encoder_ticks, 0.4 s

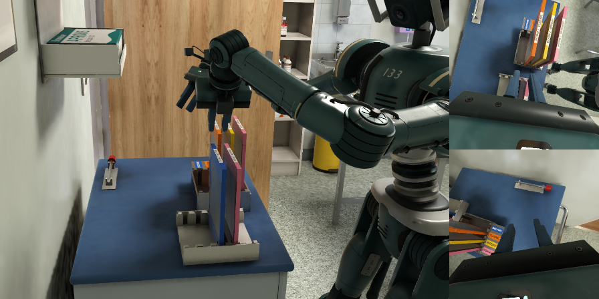R joints 43 47 -13 101 -115 88 -6, 556 -311 1133, 56 32 -76, 49 -87 -1, 40. L joints 90 30 -69 83 -76 87 -35, 516 59 1189, 0 -49 -87, -100 0 0, 19. Torso joints 482. Base. Camera 676 1072 1510, -16 -92 -35, -99 16 3
2533,2583,1898,3198,744,3053,1985,40,3069,2393,1268,2991,1188,3042,1650,19,482,0,0,2048

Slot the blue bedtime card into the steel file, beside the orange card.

2533,2583,1897,3198,743,3054,1986,40,3051,2497,1296,2975,1218,3088,1549,19,482,0,0,2048
